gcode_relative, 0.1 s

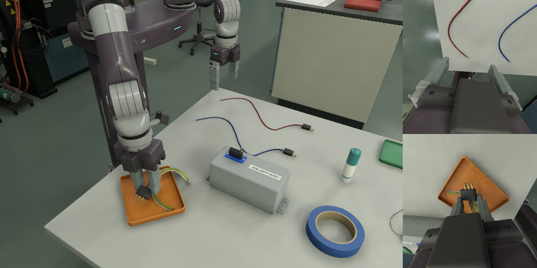R 532 -456 865, 10 1 -99, -95 -30 -10, 33. L 414 4 910, 0 0 -100, 0 -100 0, 94. Camera 944 -767 1395, -50 62 -61, 78 63 0

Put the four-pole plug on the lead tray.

T1 G91 G1 X0.0 Y-0.1 Z-1.2 A0.0 B0.0 C0.0 S16.8
